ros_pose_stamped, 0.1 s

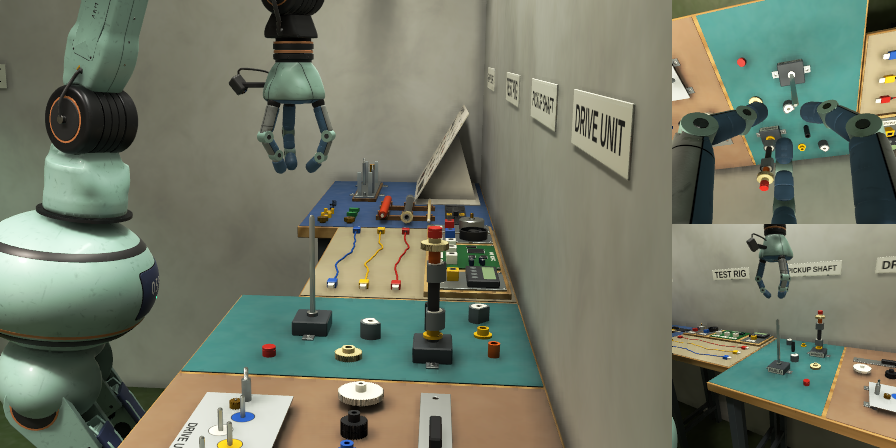R 321 -243 1071, 0 -1 -100, 78 62 -1, 35, tips 0 -26 147, 22 13 147, -22 13 147. Base. Camera 287 -1464 1230, 8 98 -20, 100 -8 0
pose: {position: {x: 0.3214, y: -0.2433, z: 1.0715}, orientation: {x: -0.434, y: -0.901, z: 0.003, w: 0.001}}
gripper: {position: 0.0354}
thumb: {thumb_x: 0.0000, thumb_y: -0.0256, thumb_z: 0.1466}
index: {index_x: 0.0220, index_y: 0.0129, index_z: 0.1468}
middle: {middle_x: -0.0224, middle_y: 0.0131, middle_z: 0.1465}
base: {forward: 0.0000, left: 0.0000, turn_left: 0.000}

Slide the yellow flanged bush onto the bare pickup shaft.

pose: {position: {x: 0.3212, y: -0.2428, z: 1.0717}, orientation: {x: -0.434, y: -0.901, z: 0.004, w: 0.001}}
gripper: {position: 0.0358}
index: {index_x: 0.0223, index_y: 0.0132, index_z: 0.1469}
middle: {middle_x: -0.0229, middle_y: 0.0130, middle_z: 0.1469}
base: {forward: 0.0047, left: -0.0026, turn_left: 0.000}
